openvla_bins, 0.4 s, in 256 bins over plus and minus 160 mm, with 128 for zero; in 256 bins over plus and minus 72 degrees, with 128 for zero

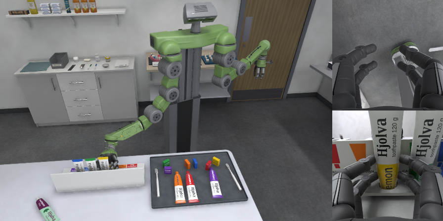R -310 316 1202, 9 54 -84, -100 6 -7, 36, tips 19 -26 146, 18 26 146, -18 24 146, -18 -24 146. L 754 -282 1907, 1 84 55, -10 54 -83, 40, tips 18 28 147, 18 -28 147, -18 -28 146, -18 28 147. Base. Camera 1005, -1 -84 -55

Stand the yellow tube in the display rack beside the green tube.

128 128 128 128 127 128 84 128 121 129 128 138 130 128 136 130 128 119 130 128 128 128 128 128 128 81 128 128 128 128 128 128 128 128 128 128 128 128 128 128 128
